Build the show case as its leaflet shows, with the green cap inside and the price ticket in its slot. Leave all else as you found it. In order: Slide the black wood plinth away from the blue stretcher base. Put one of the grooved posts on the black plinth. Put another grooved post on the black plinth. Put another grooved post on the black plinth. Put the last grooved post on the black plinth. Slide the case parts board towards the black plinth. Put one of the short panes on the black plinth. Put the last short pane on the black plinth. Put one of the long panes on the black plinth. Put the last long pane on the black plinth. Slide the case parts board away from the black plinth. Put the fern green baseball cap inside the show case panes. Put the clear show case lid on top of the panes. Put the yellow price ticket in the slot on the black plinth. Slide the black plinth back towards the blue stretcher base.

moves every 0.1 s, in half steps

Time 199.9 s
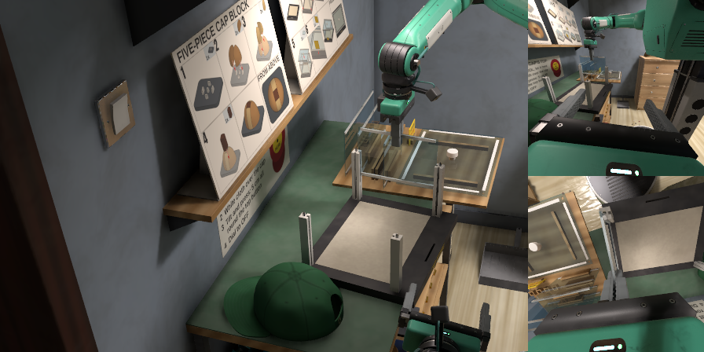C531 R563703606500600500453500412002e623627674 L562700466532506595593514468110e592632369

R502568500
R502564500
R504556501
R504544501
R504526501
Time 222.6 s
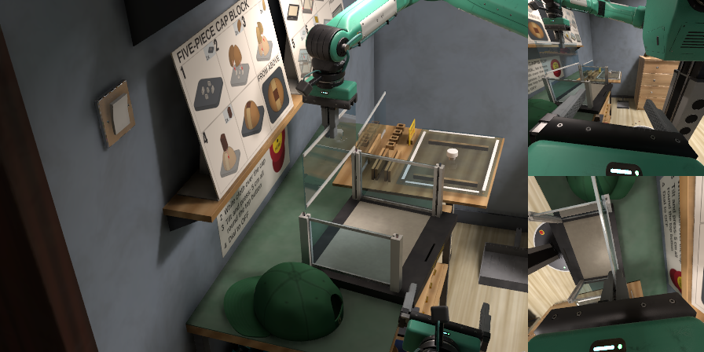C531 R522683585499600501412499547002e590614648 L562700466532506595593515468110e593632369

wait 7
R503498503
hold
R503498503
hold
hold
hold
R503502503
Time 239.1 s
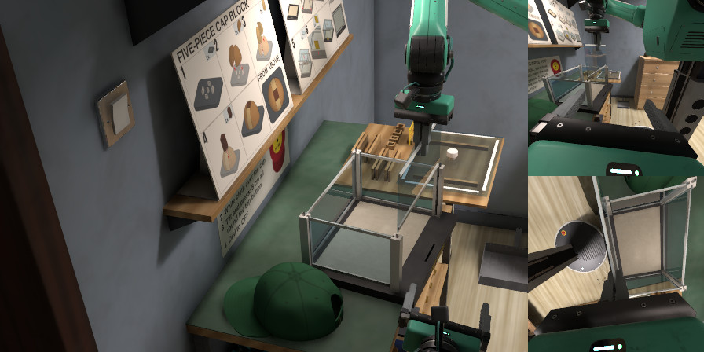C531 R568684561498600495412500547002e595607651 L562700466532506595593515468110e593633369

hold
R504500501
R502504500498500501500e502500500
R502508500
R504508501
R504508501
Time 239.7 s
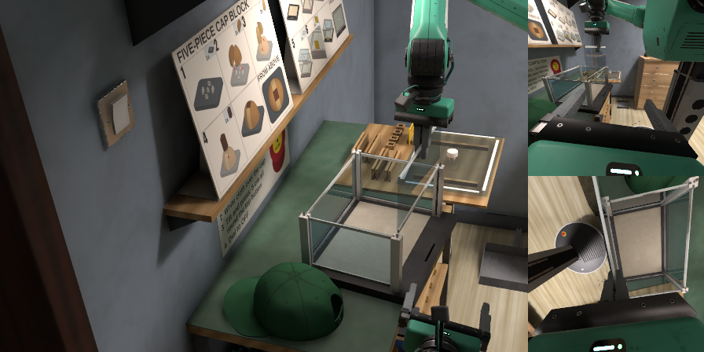C531 R568686561497600494412500547002e595607651 L562700466532506595593515468110e593633369

R502508500
R502506500
R504506501
R504504501
hold
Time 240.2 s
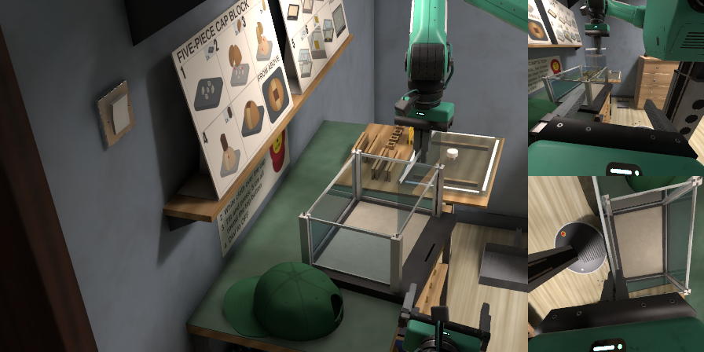C531 R568688561497600494412500547002e594609650 L562700466532506595593515468110e593633369

R501498502
hold
hold
R502516500
R502538500
R502556500
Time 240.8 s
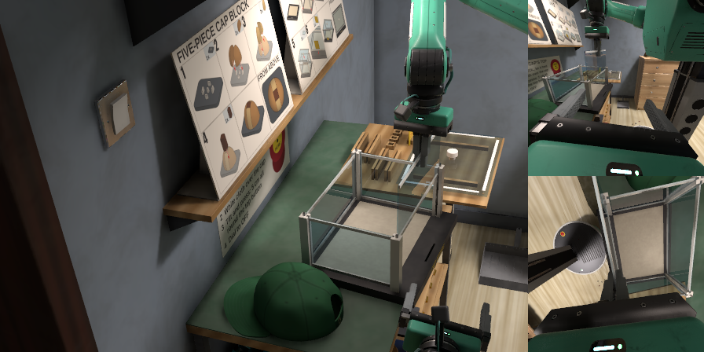C531 R568693561497600494412500547002e593611650 L562700466532506595593515468110e593633369

R502562500
R502566500498500501500e483536494
R502566500
R502566500
R502564500
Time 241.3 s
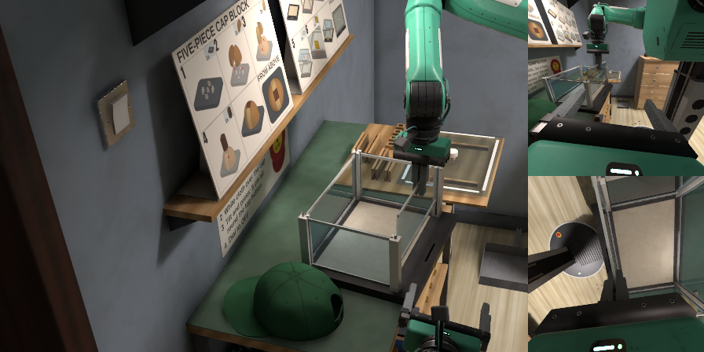C531 R568711560497600493412501547002e589622649 L562700466532506595593515468110e593633369

R502556500
R502544500
R502526499
R500514498500500502516
hold
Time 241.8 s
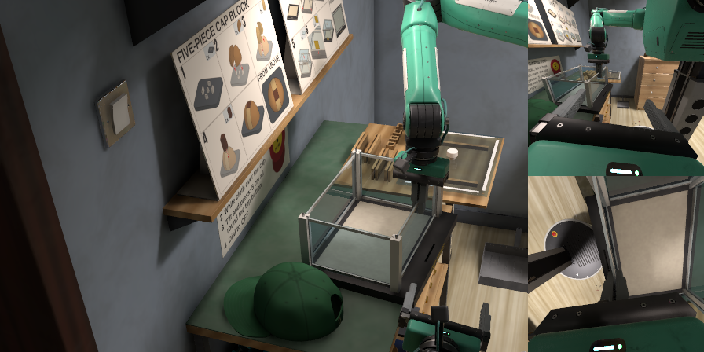C531 R568721560497600494412500547006e586629647 L562700466532506595593515468110e593633369

R502504500498500501500
hold
hold
hold
hold
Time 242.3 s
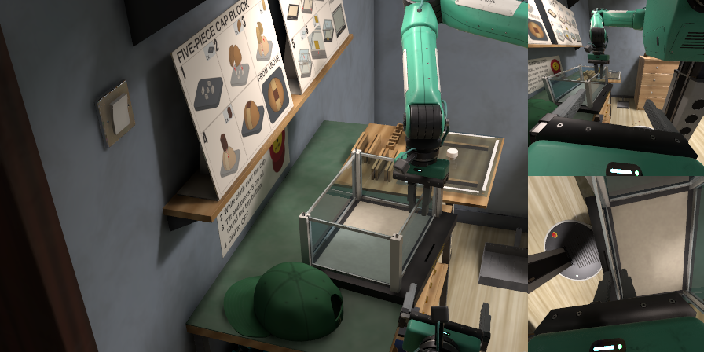C531 R568722560497600493412500547018e586629648 L562700466532506595593515468110e593633369

R502480500e502482500 L490486498500502502500
R503464503e506472501 L478476499496506507500
R504454507e513468507 L458468510492514517500
R509454513498498501500 L442468527485522527500
R515458530498494501500 L432474543481530536500
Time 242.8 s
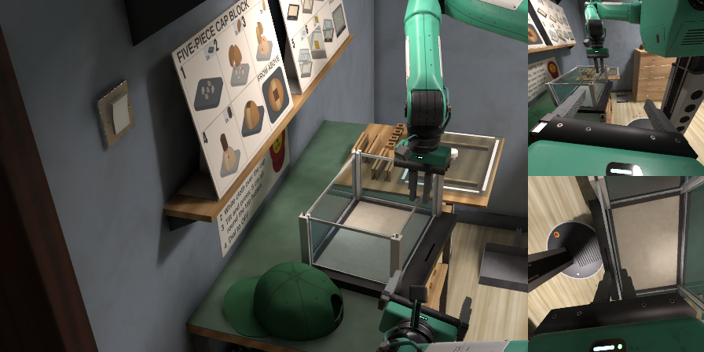C531 R569714561496600493412500547018e589623650 L555695468538512592589521460110e591635369

R525468551500488500500 L431484555477534544491
R536474573502478500500 L434496558476536548500
R546478589502470499507e591484567 L441502558474538547500
R552484599504464499500e603488568 L445508557474538547500
R554492600504458499512e610498564 L447510555476538550494
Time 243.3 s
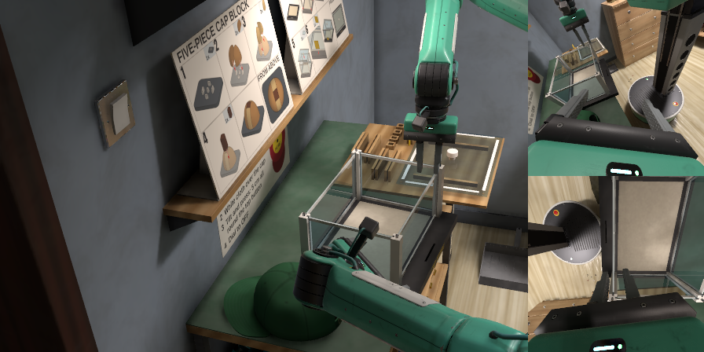C531 R578706581497600493403499526025e611619667 L535694483554554565553539425101e569653380

R554504598506456499500e610508556 L449512556476538548500
R553514595506454499513e611516550 L447514555474536547500
R554526591506452499500e613530544 L446514555474536547500
R556538590508448502515e616554539 L443512556474538549495e417502589
R559550588508444502500e626576531 L441512558476540550500
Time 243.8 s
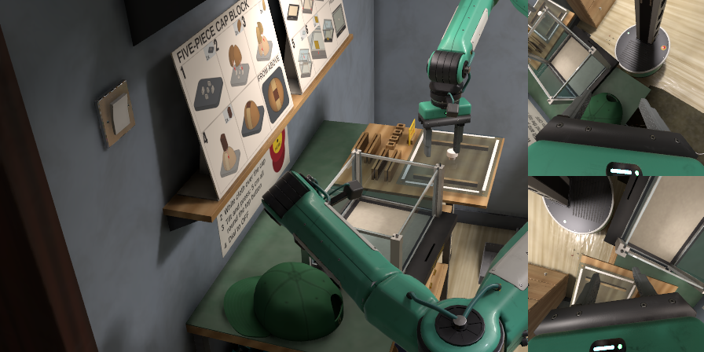C531 R591712606498600497402498482065e643626680 L519698498540586531505532405090e546659402

R560556591508442502514e635570521 L436512561476538548500
R565558588508442502500 L430520567474538547500
R568556583507442504514 L425524572475536545500
R575556574507444506500 L430532569481530536500
R585558566507446506506 L441540558488522526500
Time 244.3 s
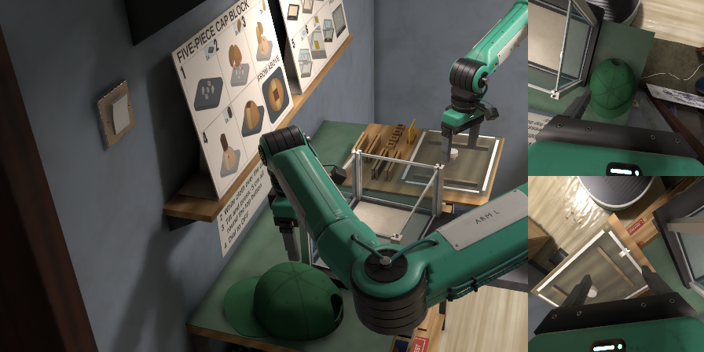C531 R606726627496600501421497438093e682640681 L501703514510599504468507406090e530657428

R592556551507450504500e629510461 L462542538494512515500e486504540
R598552538505454503500e614490456 L481538520e493510529
R604552529505458503500 L490528506e498514516
R600552522503466503500e581472456 L498518500
R583550514501478502500e541466475
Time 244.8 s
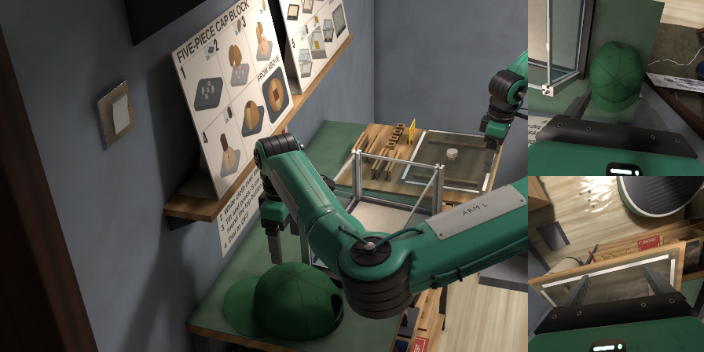C531 R634742640490599502457498410099e712638669 L493712522501600499460500408090e527659436

R566546510502490500500e519478488
R541538508502496500500e496488501
R519530505e479496511
R508522502e478502513
R504512501e486506507
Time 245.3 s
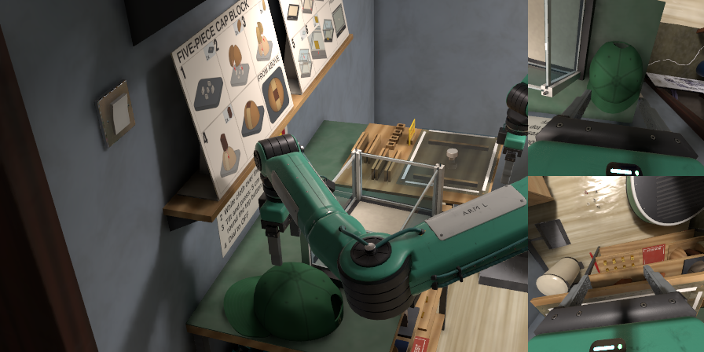C531 R644752642489599502462498408099e712634669 L493712522501600499460500408090e527659436

Re488500505
hold
hold
hold
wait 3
R499498496
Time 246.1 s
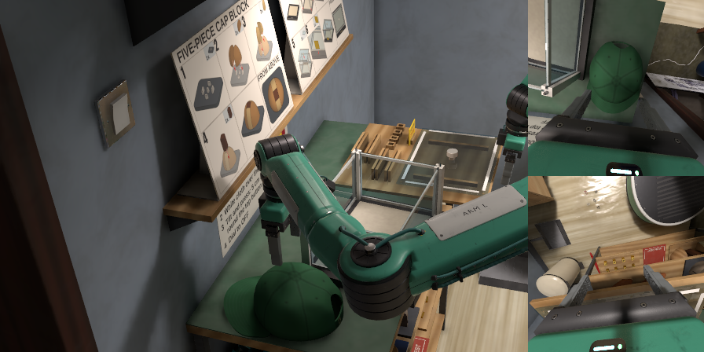C531 R644753642489599502461498408099e711634669 L493712522501600499460500408090e527659436

hold
hold
hold
R489496502500500498500
R478494507
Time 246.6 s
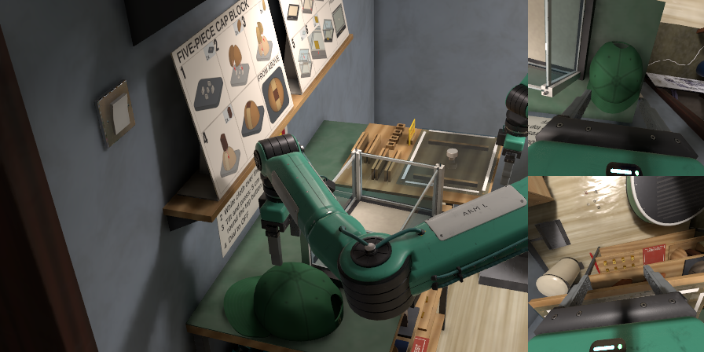C531 R644753642489599502461498408099e710635670 L493712522501600499460500408090e527659436

R473496508
R471496509
R466496512
R455496518502500500500
R450498521
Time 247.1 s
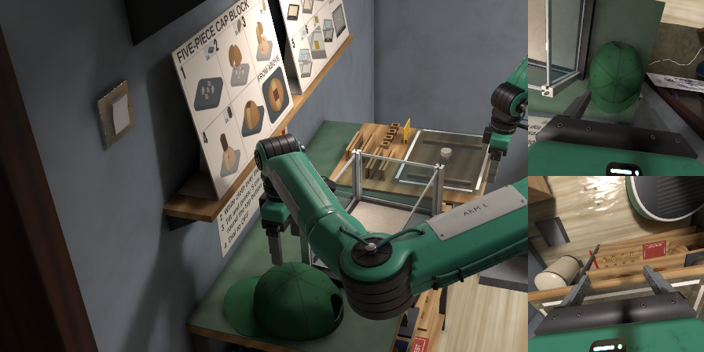C531 R634752646491600502461499408099e704637673 L494712522501600499460500408090e527659436

R448498520
R448498520
R448496520
R450496521
R450498521
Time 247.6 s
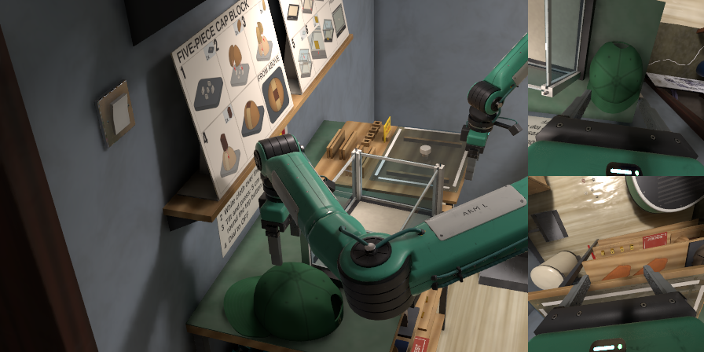C531 R623752651491600503461499408099e695641677 L493712522501600499460500408090e527659436

R448498520
R448496518
R455496518
R463496516
R475498510
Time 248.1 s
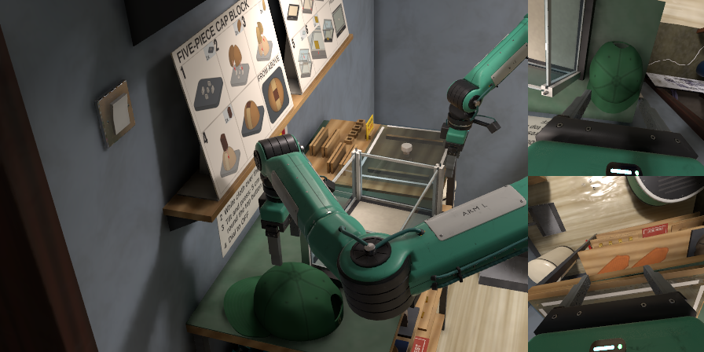C531 R610752656491600503461499408099e687644680 L493712522501600499460500408090e527659436

R485498504
hold
hold
hold
hold
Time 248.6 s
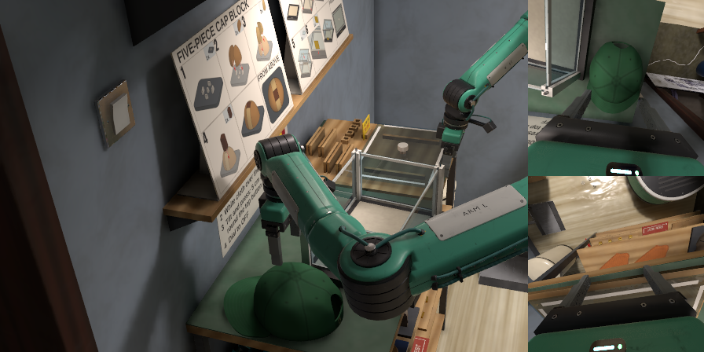C531 R608752657491600503461499408099e685644680 L493712522501600499460500408090e527659436

R505480497
R512464493500500500500
R519452490
R517448490
R499448498500500498500
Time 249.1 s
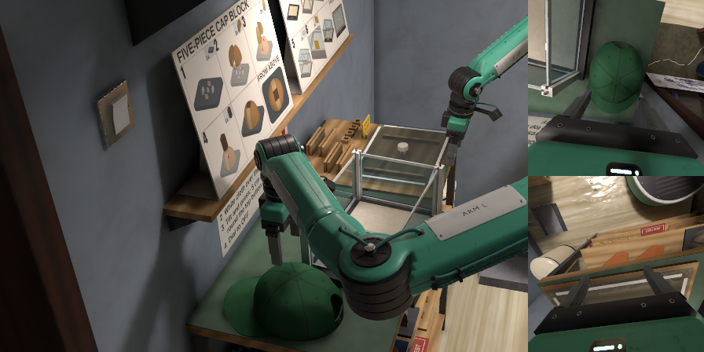C531 R610742655491600503461499408099e692641678 L494712522501600499460500408090e527659436

R475450510499500496478
R442450525497500495500
R419452536498500493460
R412464540498500491477e416506523
R412480540498500493490e407500520
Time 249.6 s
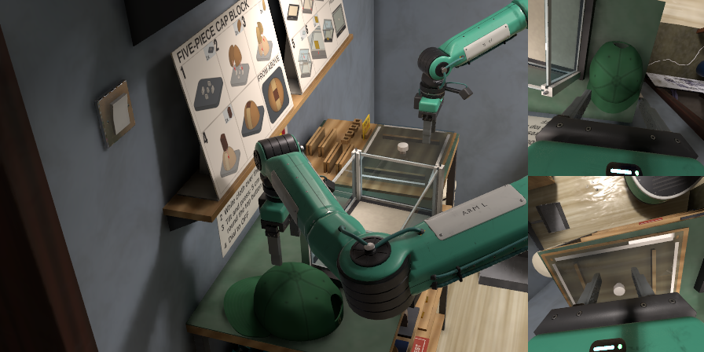C531 R592731664497600501461500408050e682642681 L493712522501600499460500408090e527659436

R419500538497500495500
R433518531499500496500
R454528520
R474528512
R490520506
